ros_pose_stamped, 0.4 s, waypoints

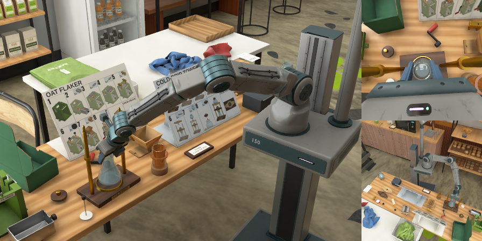R 551 -474 139, -4 -52 -85, -100 7 0, 42. Base. Camera 1448 563 1119, -68 -52 -52, -61 79 0
pose: {position: {x: 0.5509, y: -0.4742, z: 0.1395}, orientation: {x: 0.655, y: -0.705, z: 0.186, w: 0.198}}
gripper: {position: 0.0415}
base: {forward: 0.0000, left: 0.0000, turn_left: 0.000}

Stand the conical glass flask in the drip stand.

pose: {position: {x: 0.5511, y: -0.4814, z: 0.1267}, orientation: {x: 0.655, y: -0.705, z: 0.188, w: 0.198}}
gripper: {position: 0.0313}
